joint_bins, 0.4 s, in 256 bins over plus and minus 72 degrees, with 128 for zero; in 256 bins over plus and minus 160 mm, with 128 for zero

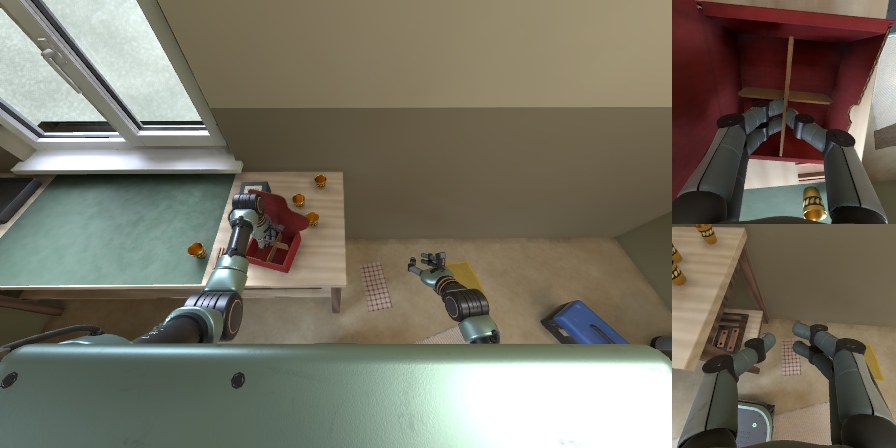R joints -31 18 115 17 -32 88, 430 -276 150, 76 11 -64, 15 -99 0, 18, tips 0 -18 146, 12 17 146, -12 17 146. L joints 20 3 69 3 -87 -14, 537 258 83, 2 -1 -100, -97 23 -2, 0, tips 0 8 144, 12 -6 146, -12 -6 146. Torso joints 858. Base. Head 0 57. Camera 133 4 847, 53 0 -85, 0 -100 0

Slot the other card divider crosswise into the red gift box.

128 128 128 128 128 128 37 128 128 128 128 128 128 128 128 128 129 128 124 127 131 127 0 128 128 128 128 128 128 128 128 128 128 128 128 128 128 128
